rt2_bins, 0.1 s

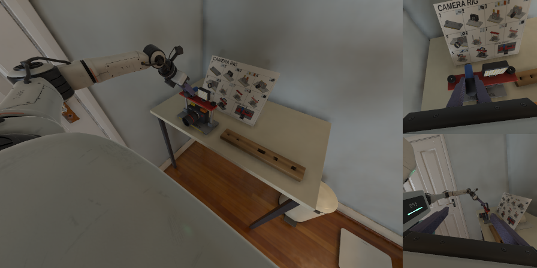R 433 -166 1195, 2 100 -7, 94 -4 -34, 128. L 596 488 990, 61 -3 -79, -6 -100 0, 27. Base. Head 38 48. Camera 131 48 1363, 53 41 -74, 62 -79 0

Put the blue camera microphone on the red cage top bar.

0 128 128 128 128 128 128 0 130 128 127 128 128 128 220 128 128 128 128 128
